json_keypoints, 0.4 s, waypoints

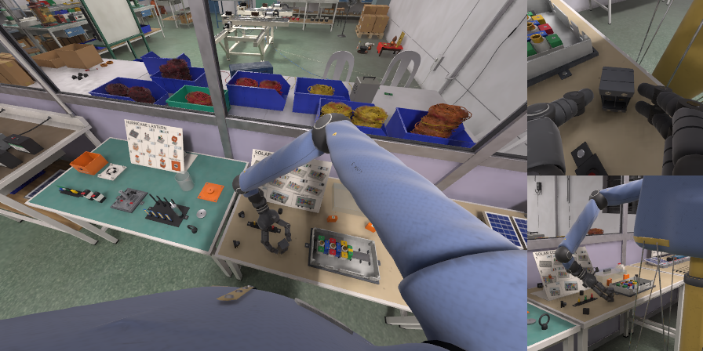R 436 8 45, -51 -60 -62, -77 64 0, 65, tips 0 -44 176, 15 43 178, -15 43 178. Base. Camera 133 17 905, 62 16 -77, 24 -97 0
{"arm": {"points": [496.8, 80.0, 118.5, 468.6, -19.7, 44.6, 403.3, 35.2, 44.6], "thumb": [0.0, -44.5, 176.1], "index": [15.2, 43.2, 177.9], "middle": [-15.2, 43.4, 177.9]}, "base": [0.0, 0.0, 0.000]}

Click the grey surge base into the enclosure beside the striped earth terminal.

{"arm": {"points": [500.3, 84.6, 113.7, 470.0, -18.2, 44.8, 404.3, 36.9, 44.8], "thumb": [0.0, -45.3, 176.0], "index": [15.2, 43.5, 177.9], "middle": [-15.2, 43.7, 178.0]}}
